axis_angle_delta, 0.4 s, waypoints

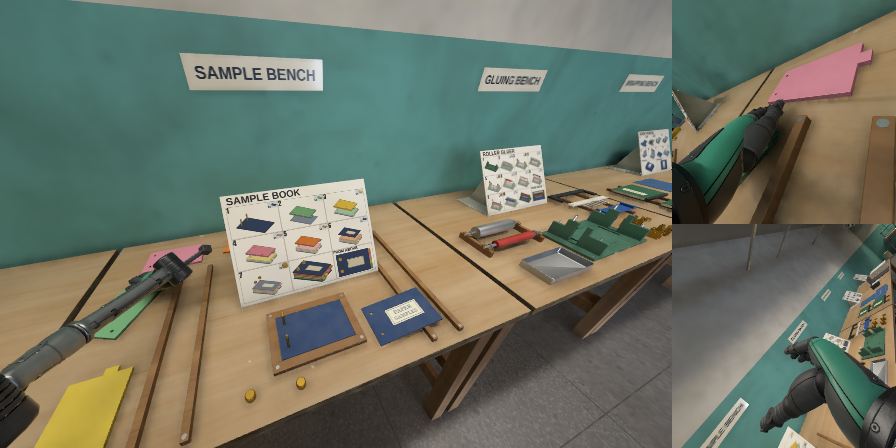R 202 -319 1459, 90 44 8, 41 -89 20, 96, tips 15 -12 123, 21 106 124, 4 106 125, -13 107 122, -28 104 102. L 656 443 790, 10 16 -98, -49 -85 -18, 29, tips 56 -104 74, 26 -141 100, 5 -154 102, -18 -147 93, -40 -123 85. Base. Camera 139 -9 1338, 85 -9 -53, -10 -100 1

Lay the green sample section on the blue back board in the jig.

right position: 0.0 0.0 0.0
left position: -0.7 -0.1 -0.2; rotation: -0.60 0.67 -0.44 1.0; gripper: 2.9; thumb: 0.1 0.0 0.1; index: 0.1 -0.3 -0.5; middle: -0.1 0.0 0.0; ring: 0.0 0.2 0.2
base: 0.0 0.0 0.0
